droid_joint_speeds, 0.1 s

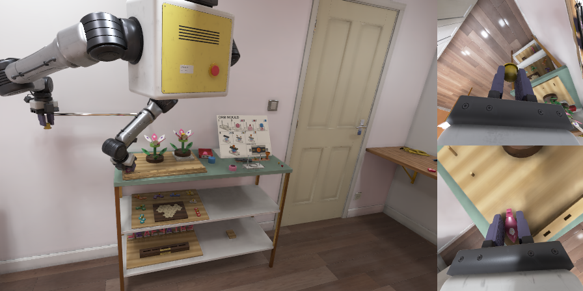R joints 53 -12 -126 72 44 -97 -18, 344 37 765, 39 -54 -75, -81 -59 0, 25. L joints 63 35 -72 65 69 -82 44, 629 297 945, 0 0 -100, 28 -96 0, 22. Torso joints 775. Base. Camera -726 519 1280, 67 -67 -32, -68 -72 8

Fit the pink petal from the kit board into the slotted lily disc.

[0.00, 0.00, 0.00, 0.00, 0.00, 0.00, 0.00, 0.75, 0.00, 0.00, 0.00, 0.00, 0.00, 0.00, 0.00, 1.00, 0.000, 0.000, 0.000, 0.00]
